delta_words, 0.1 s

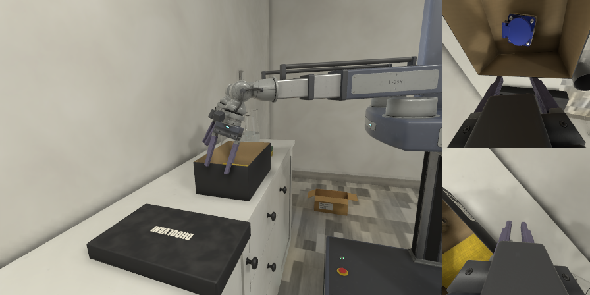R -78 230 1014, -53 85 -6, -32 -13 94, 20. L -27 245 723, -35 93 -11, 85 27 -45, 60. Camera 357, -1 25 97, 100 6 0

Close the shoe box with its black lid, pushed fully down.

R right 0 L right 12 down 1 away 27 tipaway 0
